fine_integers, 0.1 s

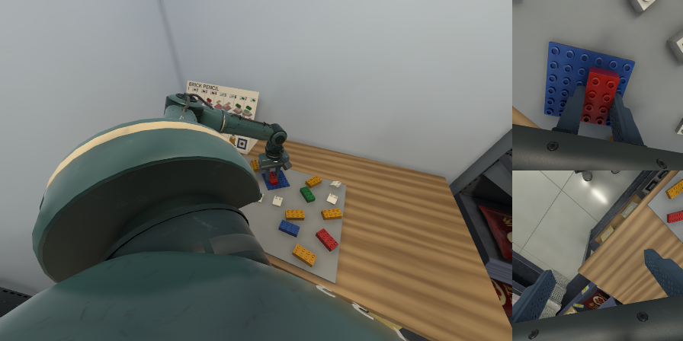R 346 -103 388, 0 0 -100, 0 100 0, 110. L 395 501 32, 0 1 -100, -96 27 0, 30. Base. Head 60 43. Camera 70 71 574, 36 63 -69, 87 -50 0
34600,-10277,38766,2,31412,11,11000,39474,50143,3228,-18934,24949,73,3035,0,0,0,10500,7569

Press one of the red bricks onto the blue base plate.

34636,-10229,38733,0,31416,4,11000,39471,50145,3228,-18936,24950,75,0,-13,1,3,10478,7568
